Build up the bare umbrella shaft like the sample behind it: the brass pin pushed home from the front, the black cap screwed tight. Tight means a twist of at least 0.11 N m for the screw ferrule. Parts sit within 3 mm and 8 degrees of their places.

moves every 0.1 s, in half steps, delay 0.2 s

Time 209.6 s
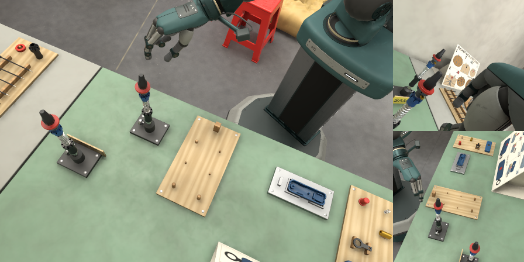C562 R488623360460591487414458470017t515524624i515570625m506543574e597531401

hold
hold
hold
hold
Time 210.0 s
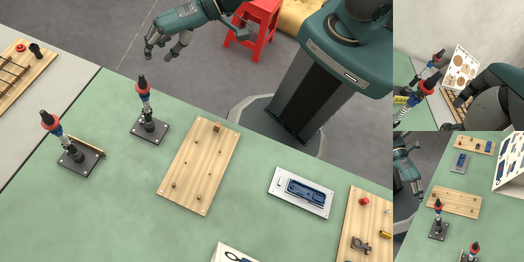C562 R488623360460591487414458470017t515524624i515570625m506543574e597531401

done
